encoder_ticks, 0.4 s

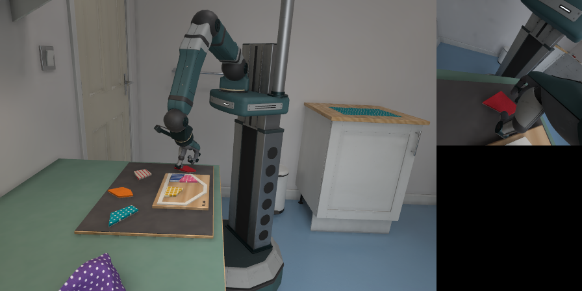R joints -37 58 96 63 -163, 376 209 25, 9 -15 -98, -92 -40 -2, 29, tips 16 17 108, 16 77 109, 7 43 72. Torso joints 702. Base. Camera 788 1168 434, -47 -83 -29, -88 48 5
1625,2710,3140,2763,195,29,16,17,108,16,77,109,7,43,72,702,0,0,2048

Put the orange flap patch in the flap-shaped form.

1630,2659,3136,2697,478,36,15,11,112,15,82,114,6,43,74,702,0,0,2048
